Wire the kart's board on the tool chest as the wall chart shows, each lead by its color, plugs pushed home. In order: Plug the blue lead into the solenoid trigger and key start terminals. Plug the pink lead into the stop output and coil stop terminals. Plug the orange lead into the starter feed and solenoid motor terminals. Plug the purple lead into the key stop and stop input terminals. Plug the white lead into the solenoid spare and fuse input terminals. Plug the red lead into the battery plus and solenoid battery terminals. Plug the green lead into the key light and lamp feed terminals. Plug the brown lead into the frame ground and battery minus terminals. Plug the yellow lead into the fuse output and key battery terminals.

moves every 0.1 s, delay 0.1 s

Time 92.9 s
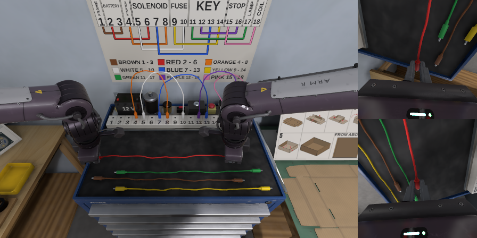C547 R548637329513598513523484596011e597532289 L431637329486598515521517404011e388539273 E500546

R490489510510509512500 L502488510510490487500e480514475
R489490511510509512500 L502489511510490488500e482517477
R487491512509509513500 L502491512510491488500e486512479
R485491514509509513500 L502491515510491487500
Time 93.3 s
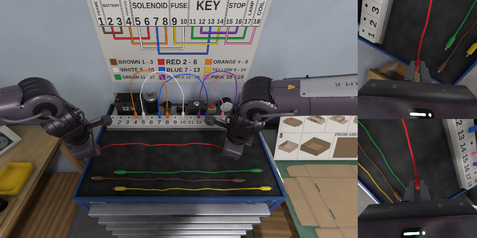C547 R544632334498596527540476588011e606534284 L432632334502596528539525412011e380544262 E500546

R484493516510509513500 L503491517510490487500
R483494518510509513500e506507498 L503493518510490487500
R482494520510509513500e502507501 L503494519510490487500
R481494521510509513500 L503495520510490487500
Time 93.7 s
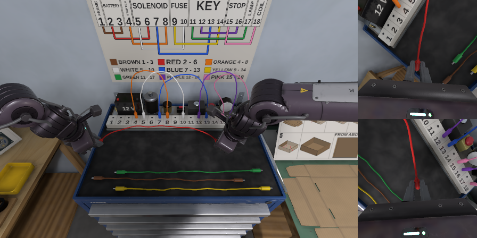C547 R536629342484589542557474578011e608537283 L432629342515589543557528423011e376549255 E500546

R477496521510509513500 L503495520510491488500
R473496521510509513500 L503495521510491488500
R467497522510509513500 L504496522510490487500
R462497523510509513500 L505498522510490487500
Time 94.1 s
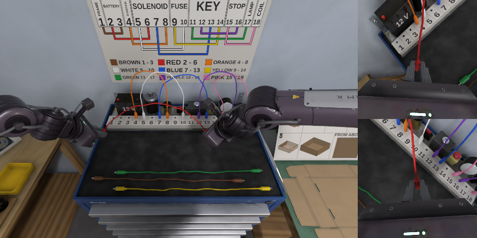C547 R527628351476580555570475567011e607542285 L433628350522579556571526435011e375551252 E500546

R457498522510509513500e472513522 L506498523510490487500
R453499521510509513500 L506498522510490487500
R451500521510509512500 L506499521510491487500
R450500520510509513500 L507500521511491488500
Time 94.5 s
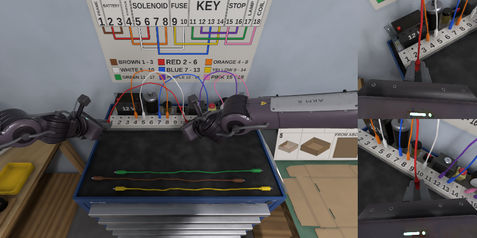C547 R506627362470563571585483551011e592550296 L436627362527563573586518452011e376555254 E500546

R450500519510509513500 L507501520510490488500
R451501518510509513500 L507501518510490487500
R453502517510509513500 L507501517510490487500
R458503516510508512500 L506503516510491488500e511510522
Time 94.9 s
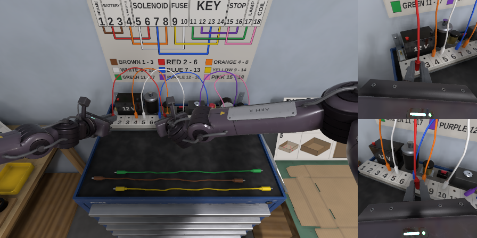C547 R484628371471547584593494536011e573561302 L438628371526546585594506468011e379559260 E500546

R473503515507505507500 L505503516506495493500
R488504514 L503504515502498498500
R498505513 L503505513
R501506510 L503505511
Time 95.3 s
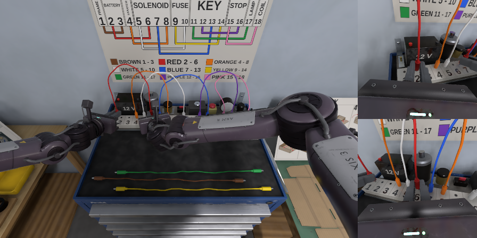C547 R474630378473538589596500529011e564565303 L440630378524538590597500474011e382561265 E500546

R501503506 L502503506
hold
hold
hold
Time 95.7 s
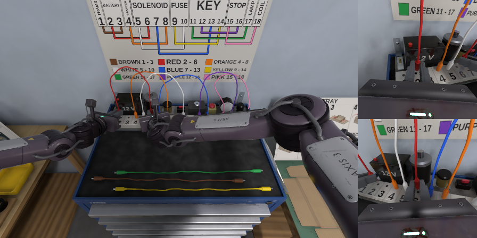C547 R474631381473538588595500530011e562566303 L440631381524538590597500475011e384562268 E500546

hold
hold
L501498499
R502499499 L501498499
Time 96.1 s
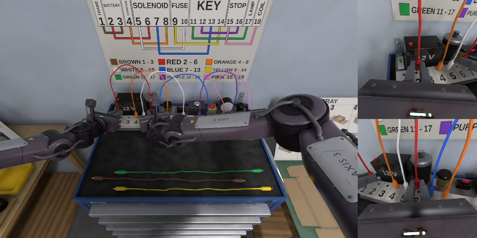C547 R474631381473538588595500530011e562566303 L440631381524538590597500475011e384562268 E500546

hold
hold
hold
R501502499 L501502499
R501505499 L501505498
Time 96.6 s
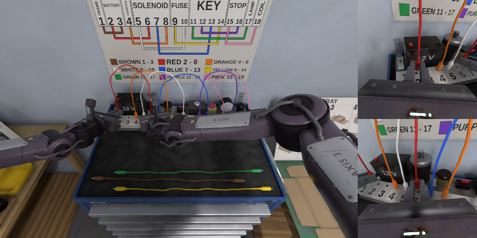C547 R474631381473538589595500530011e562566303 L440631381524538590597500475011e384562268 E500546

R501506498 L501505498
R501504498500500501500 L501504499
R502505498 L501505499
R502508499 L501508498
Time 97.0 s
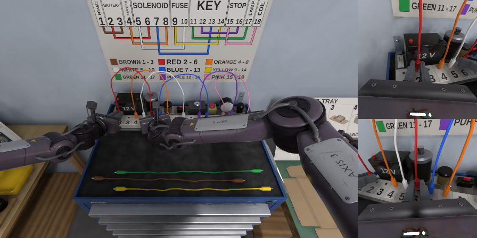C547 R474634381472537589596500530011e561567303 L440634381524537590597500475011e385563269 E500546

R501513499 L501513499
R501517499 L501517499
R501516499 L501517499
R501514500
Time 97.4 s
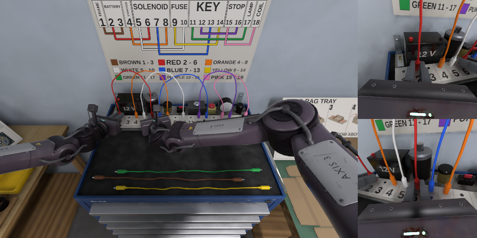C547 R474637383472535590596501529011e559569304 L439637383523535591597500475011e386566273 E500546

hold
hold
hold
R501504499 L501504499
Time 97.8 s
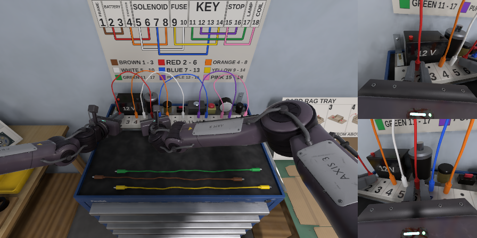C547 R473637383472535590596501529011e558569305 L439637383523535591597500475011e386566273 E500546

R501498499 L501498499
R501496499 L501497499
L501496499
hold
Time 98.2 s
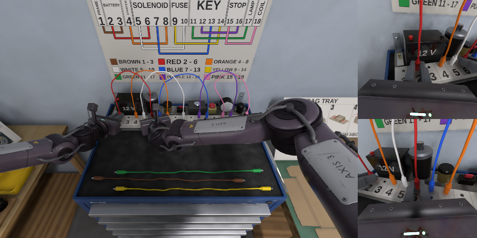C547 R474636381472538588595500530011e561568303 L440636381524538589597500474011e385564269 E500546

hold
hold
R502498499 L501498499
R502499499501500500510 L501499499501500500510
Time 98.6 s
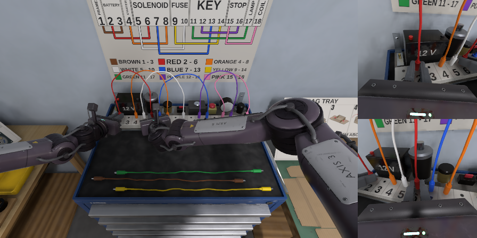C547 R474636381472538588595500530011e561568302 L440636381524538589597500474011e385564269 E500546

R502500499501500500507 L501500499501500500507
hold
hold
hold
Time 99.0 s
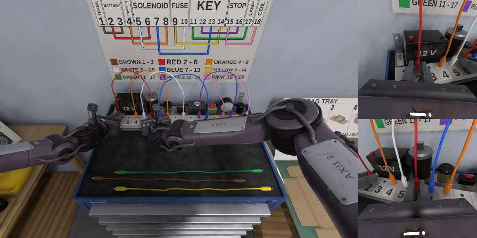C547 R474637381472538588595500530017e561568303 L440636381524537590597500474018e385564270 E500546

hold
R501499496 L501499496
R504495489 L499495488
R507491481500500499500 L497490481500500501500
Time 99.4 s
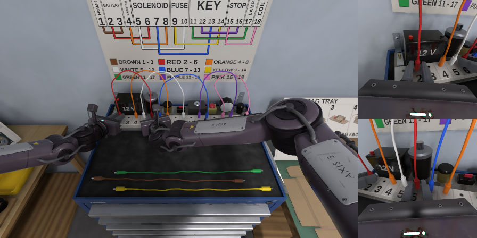C547 R475636379472538588595500530018e562567302 L439636379524538590597500474018e384564268 E500546

R510490478497497496500e515487501 L497489478497503505500
R512490478494493492500e519485500 L498490478494507509500e491484485
R516491479492491488500 L500491478491509511500
R520493479490491487500 L502493478490509512500
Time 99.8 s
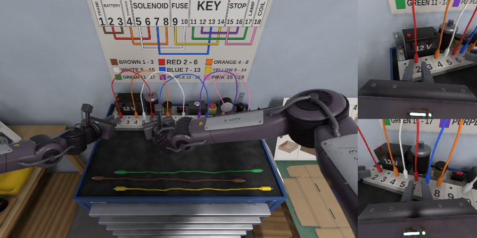C547 R479632371470547583592492538018e571561303 L438632370526548584594508466018e379558260 E500546

R525494478490491487500 L503494478490510513500
R529494477490490487500 L504494477490510513500
R533495477490490486500 L506495476490510513500
R538497476490490486500 L507496475489510513500
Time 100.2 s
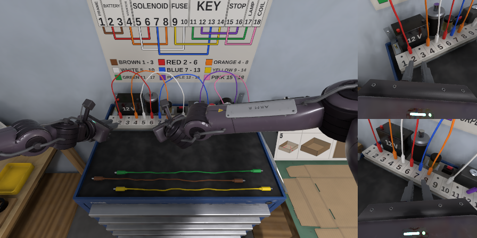C547 R491630361470565570582481553018e583554300 L439630360527565571585520450018e377554256 E500546

R542498475490490487500 L508497474489510513500
R546499475490490487500e526480487 L510498474490509513500
R549500474490491486500 L511500474490509513500
R551501473490491486500 L511501473490510513500e510486519
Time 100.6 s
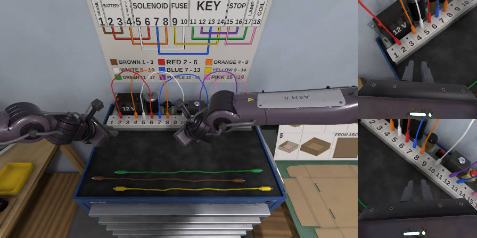C547 R510629350475579556569474568018e595545294 L443629349522579557572526435018e378550258 E500546

R553502474490490486500 L511502473489510513500
R554503474490490486500 L511503473489510513500
R554504474490490486500 L511503474490510513500
R552505475490490486500 L510504475490509513500
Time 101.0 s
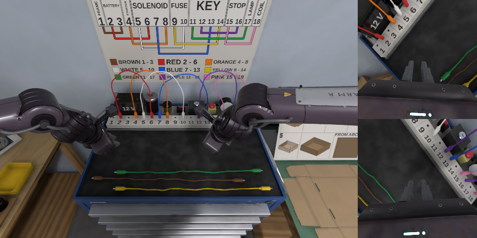C547 R533630339485590541552472581018e607541285 L447630338513591541555527421018e382544266 E500546

R550506477490490487500e513492485 L510505476490509513500
R547507478489491487500 L509506478490510513500
R543507480490491486500 L507507479490510513500
R540507482490490486500 L506507481490509513500
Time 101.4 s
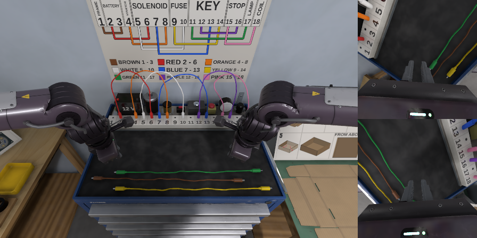C547 R553633330499597526534476591018e613538278 L451633328499597526537524410018e391539277 E500546

R535506484490490486500 L505507483489509513500
R530506486490491486500 L504507485489510513500
R524507488490490486500 L502507488490510513500
R519506490491490487500 L501506490490510512500e537489522
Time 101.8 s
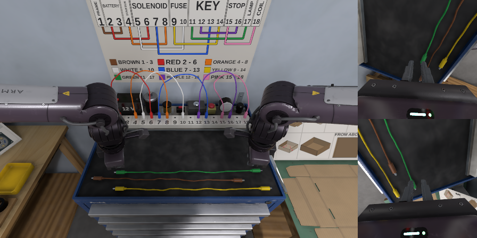C547 R566637324517598512515486598018e610537280 L452637322482598511520515403018e404537288 E500546

R514505492491490487500 L499506492490510512500e541486520
R511505494491491487500 L498505494491509512500e542488517
R506505496493493489500 L498505495492507510500e538492513
R503504497495494491500e475496516 L499504497494506508500e529497510
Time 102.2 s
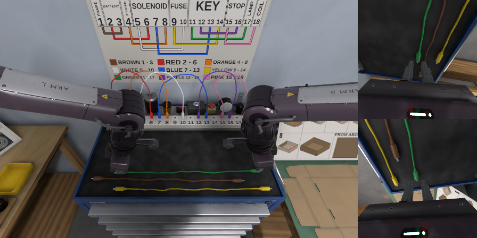C547 R571639322533594503500497600018e601536287 L452639319466594501505503400018e421531295 E500546

R501502497497497495500e483495510 L499502498
L499500498499501501500
R499499499500500500500 L499499499
hold
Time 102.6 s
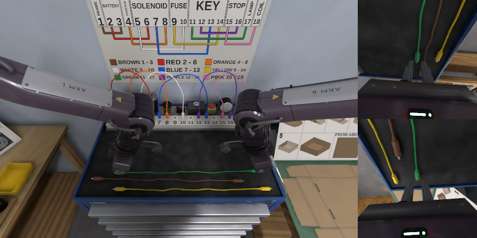C547 R572640321537593501497500600018e598534289 L452640319463593499502500400018e425531296 E500546

hold
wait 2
R499499498 L499500498
R498499498 L498500498
hold
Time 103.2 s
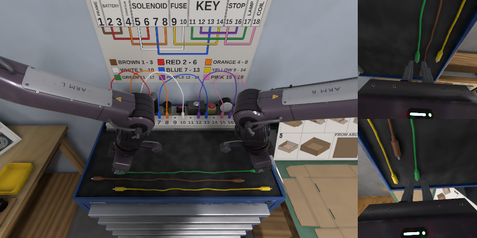C547 R572640321537593501497500600018e597534289 L452640319463593499502500400018e424531296 E500546

hold
R499500499
hold
R499502499 L499502499
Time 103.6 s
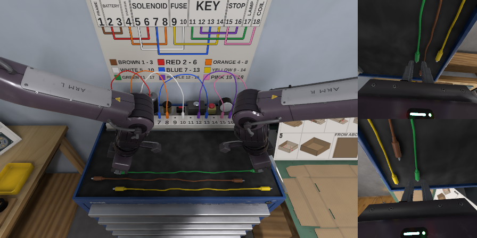C547 R571640321537593501497500600018e597534290 L451640319463593499502500400018e424531296 E500546

R499508499500501500500 L499508500
R499513499 L499513500500501500500
R499513499 L499513500
R500510499 L499510499
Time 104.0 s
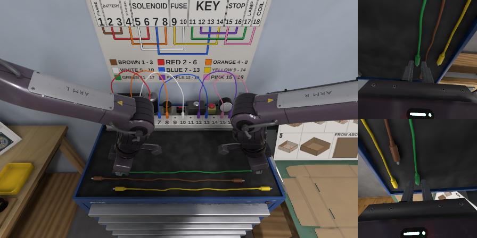C547 R571644321537593501498500600018e596537291 L451645320463593499501500400018e425533297 E500546

R500507499 L500508499
R500505498 L500506498
R500504498 L500504498
R499503499 L499502499
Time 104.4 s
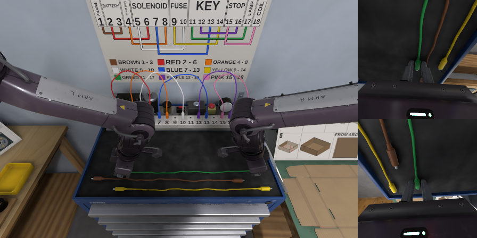C547 R571648321537593501498500600018e595539292 L451648320462593499501500400018e426536298 E500546

hold
hold
L499502499500500500500
R499502499500500500482 L500502499500500500482
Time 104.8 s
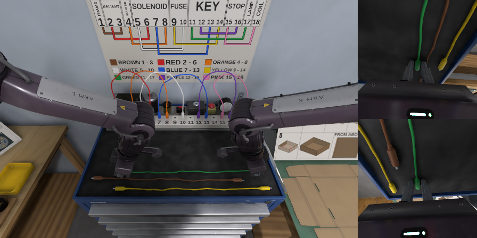C547 R571648322538593501498500600018e595539293 L451648320463593500501500400018e426536299 E500546

hold
hold
hold
hold
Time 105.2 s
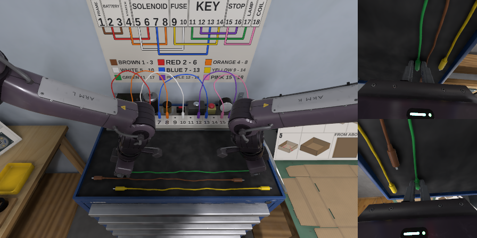C547 R571648322538593501498500600011e595539293 L451648320462593500501500400012e426536299 E500546

L499502499
hold
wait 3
R500493499502503504500 L499493499502497497500
R500485500505506507500 L500485499505495493500
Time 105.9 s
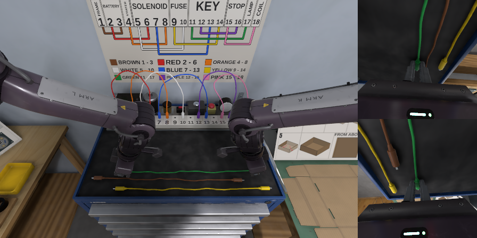C547 R571648322537593501498500600011e595539293 L451648320463593500501500400011e426536299 E500546

R499480500508508510500 L501481500508493490500
R499481499509509512500 L502481500510491488500
R499483502510509513500 L503483501510490487500
R500485505510510513500 L505485504509490487500
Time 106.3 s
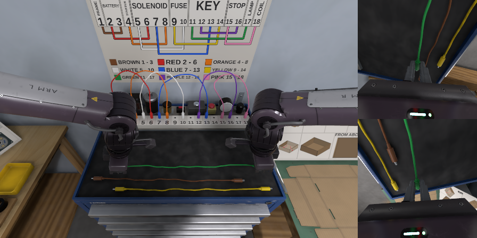C547 R571639323520597511514487598011e611536280 L452639321480598510517513402011e410531290 E500546

R499486508509510513500 L507487508509490488500e472507484
R498487510509510512500e523513474 L508488511510491488500e473511485
R499489511510510512500 L509490512510491488500
R499490512510510513500 L512490513510490487500
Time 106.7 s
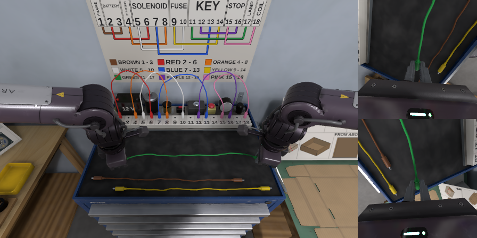C547 R570634326506598521530478593011e619539270 L455634325494598521532521408011e400533284 E500546

R499490515510509513500 L514490514510490487500
R499491517510509513500 L515491517510491487500
R498493519510510513500 L517493520510491487500
R498493521509510513500 L518494522510490487500
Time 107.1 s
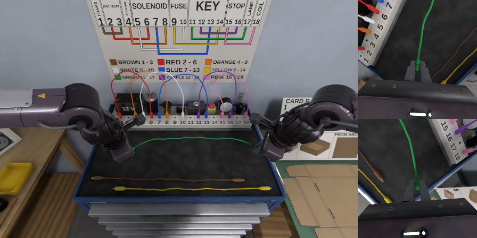C547 R570630335489592538550472582011e628546258 L463630334510592537552527419011e393538279 E500546

R498494522509509512500 L519494523510490488500
R498495523510509512500 L521495523510491488500
R498495524511510513500 L523495524510491487500
R498495524510510513500 L524495525510491487500
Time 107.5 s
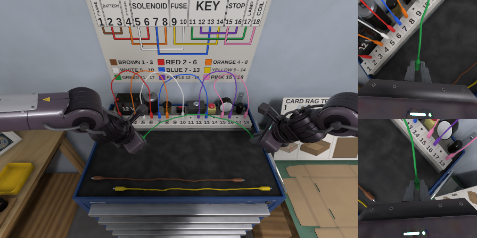C547 R570628344480584550565473571011e629549254 L471629343519584551566527430011e393541280 E500546

R497496525510510513500 L527497525510491487500e512510514
R497497525510510513500 L529498526510490487500
R497499525510510513500 L532499526510490487500
R497499525510510513500 L534499525511491487500
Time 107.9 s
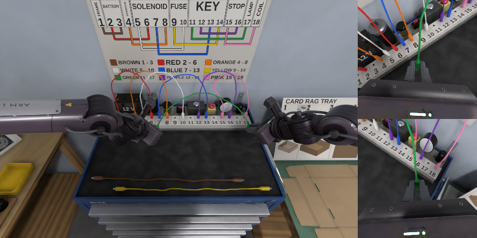C547 R568627357473569567581479554011e630553253 L485628357526569567582521447011e400547288 E500546

R497499523510509513500 L536499524511491487500
R496500522510509512500 L537500523510490487500e531519522
R496501521510510512500 L537500521510490488500e535519520
R496502520510510513500e492508519 L537501520511491488500e536519519
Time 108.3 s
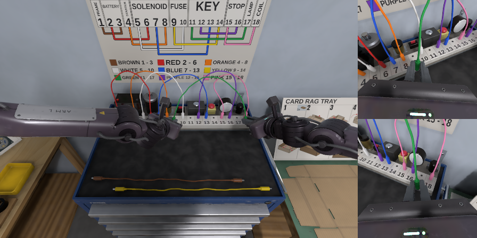C547 R567627368473553580592489539011e628556257 L501628368526553581592511463011e413555296 E500546

R496502519510510513500e490509520 L536502519511491487500e538520516
R496502518510509512500e489511521 L533503518510491488500e540519513
R497504516506506507500 L520504516506495493500
R498504514 L508504514
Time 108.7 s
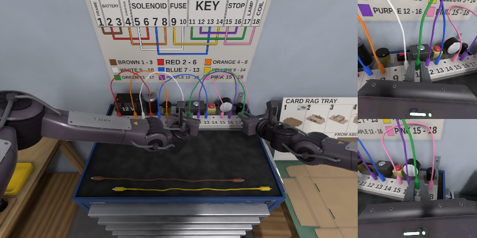C547 R566629376476538589597500526011e624560265 L514630376523538590597500475011e427563301 E500546

R497504513501500500500 L501505513
R497505511 L499506511
R499504506 L499504506
hold
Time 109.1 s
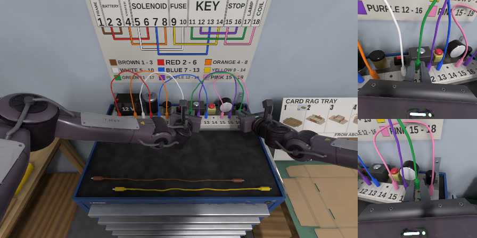C547 R566632382476537590597500526011e622562269 L515632381524538590597500474011e430564301 E500546

hold
hold
hold
hold
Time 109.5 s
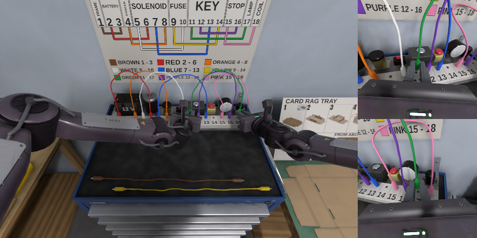C547 R566632382476537590597500526011e621562269 L515632381524538590597500474011e430564302 E500546

L498499500
R498498499
L498499499
hold
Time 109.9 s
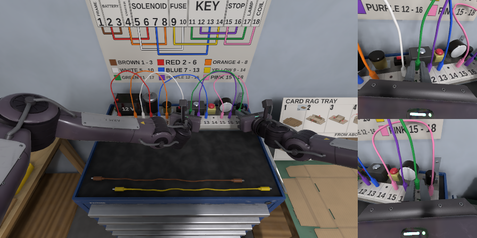C547 R566632382476537590597500526011e621562269 L515632381524538590597500474011e430564301 E500546

hold
hold
R499502499 L499502499
R499505498 L499504498
R499505498 L499505498
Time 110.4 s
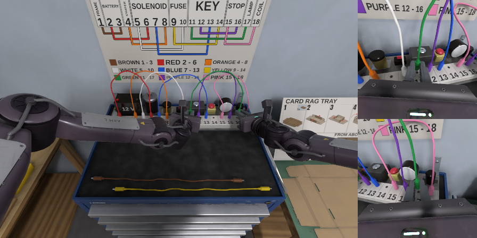C547 R566633382476537590597500526011e621562269 L515633381524538590597501474011e430565301 E500546

R499504498 L499504499
R499506499 L499505499
R499508499 L499508499
R499513499 L498513499
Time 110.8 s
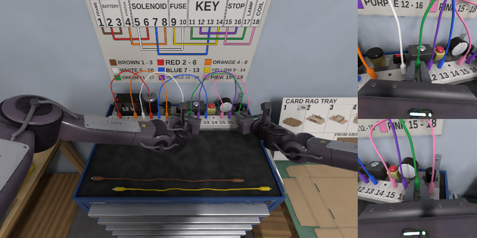C547 R566635382476537590597500526011e621563270 L515635382524537590597500474011e431565302 E500546

R499517499 L498517499
R499517499 L498517499
hold
hold
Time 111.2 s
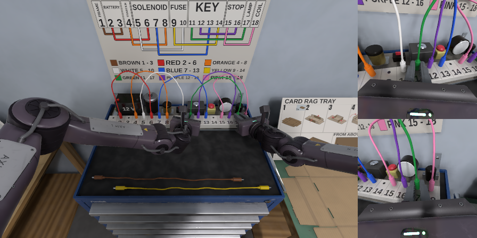C547 R566637383476534591597500526011e619566274 L515637383524535591597500475011e433567304 E500546

L498512499497500501500
hold
hold
hold
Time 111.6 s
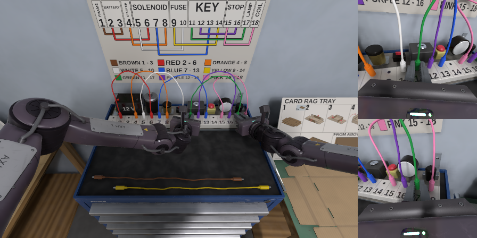C547 R566637384476534591597500526011e619566274 L515637383524535591597499475011e434568304 E500546

hold
hold
R499504499 L498504499
R499498499 L498498499
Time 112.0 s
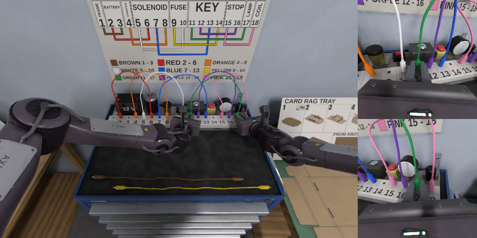C547 R566637383476535590597500526011e620565273 L515637383524536590597500475011e433567303 E500546

R499496499 L498497499
L498496499
hold
hold
